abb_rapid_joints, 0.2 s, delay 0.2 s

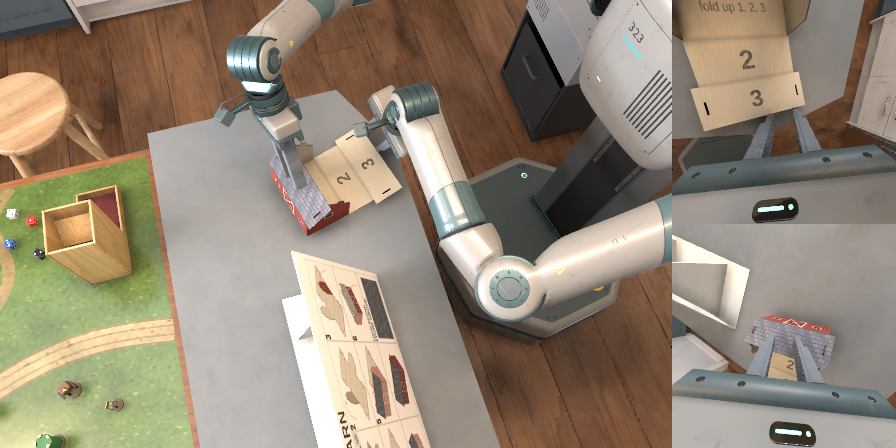R joints 69 35 -55 83 -92 95 37, 687 -188 951, -2 40 -92, 9 -91 -40, 34. L joints 70 -2 -82 98 -114 80 101, 481 -234 871, 4 -36 -93, 8 -93 36, 33. Torso joints 689. Base. Camera 819 293 1937, -15 -34 -93, -90 43 -1
T_ROB_R: MoveAbsJ [68.8,35.4,-54.5,82.8,-92.1,94.8,37.2], vmax, fine, tool0;
T_ROB_R: g_MoveTo 33.6;
T_ROB_L: MoveAbsJ [70.1,-1.9,-82.2,97.5,-113.6,79.7,101.1], vmax, fine, tool0;
T_ROB_L: g_MoveTo 33.4;
Set_torso [689.4];
Set_base [0.0,0.0,0.0];

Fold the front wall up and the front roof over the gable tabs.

T_ROB_R: MoveAbsJ [68.4,35.4,-54.6,82.7,-91.8,94.8,37.2], vmax, fine, tool0;
T_ROB_R: g_MoveTo 34.2;
T_ROB_L: MoveAbsJ [76.8,-1.1,-82.0,103.4,-123.7,83.0,106.7], vmax, fine, tool0;
T_ROB_L: g_MoveTo 33.7;
